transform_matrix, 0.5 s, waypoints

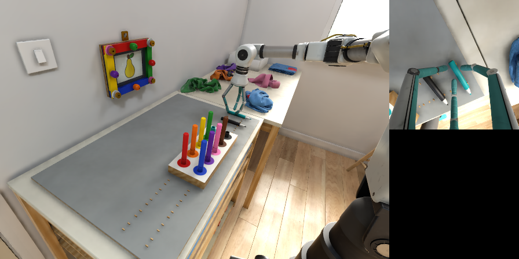R 487 -555 39, 0 0 -100, -86 -51 0, 39, tips 0 -26 200, 22 13 199, -22 13 199. Base. Camera 234 390 529, 37 -75 -56, -86 -50 9
matrix: 0.505 -0.863 -0.001 0.487 -0.863 -0.505 0.001 -0.555 -0.002 0.001 -1.000 0.039; gripper: 0.039; thumb: 0.000 -0.026 0.200; index: 0.022 0.013 0.199; middle: -0.022 0.013 0.199
base: 0.000 0.000 0.000

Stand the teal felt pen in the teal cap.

matrix: 0.506 -0.863 0.001 0.488 -0.863 -0.506 0.000 -0.555 0.000 -0.001 -1.000 0.018; gripper: 0.024; thumb: 0.000 -0.019 0.200; index: 0.016 0.009 0.199; middle: -0.016 0.010 0.199
